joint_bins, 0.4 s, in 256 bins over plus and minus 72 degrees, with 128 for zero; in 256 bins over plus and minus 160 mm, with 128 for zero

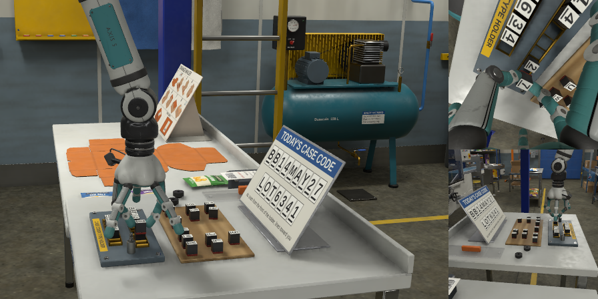R joints 18 46 113 0 20 10, 500 -142 61, 0 0 -100, 89 -46 0, 86, tips 0 -18 146, 111 -36 130, 9 15 147, -69 95 129, -111 -36 130. Torso joints 863. Base. Camera 178 -1453 563, 35 90 -25, 93 -35 2

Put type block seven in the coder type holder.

128 133 125 128 126 129 114 128 128 128 128 128 128 128 128 128 128 128 128 128 128 128 128 128 128 128
